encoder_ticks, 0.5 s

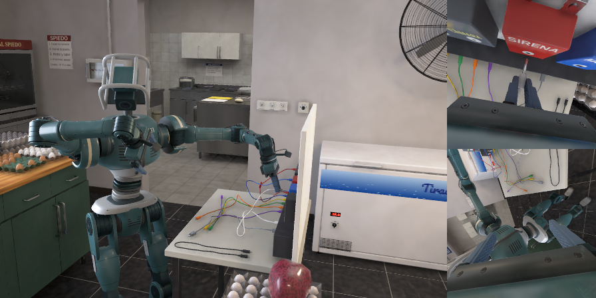R joints -62 141 74 79 -18 94 -172, 419 -114 412, -48 61 -62, 35 -52 -78, 110. L joints 85 68 -80 92 71 -86 60, 519 448 205, 26 20 -94, 59 -81 -1, 14. Torso joints 490. Base. Camera 1606 -738 771, -75 61 -24, 63 78 2
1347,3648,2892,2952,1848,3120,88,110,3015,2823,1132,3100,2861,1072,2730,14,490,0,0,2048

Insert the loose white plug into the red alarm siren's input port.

1347,3648,2892,2951,1848,3121,88,110,3014,2818,1133,3084,2860,1076,2718,0,489,0,0,2048
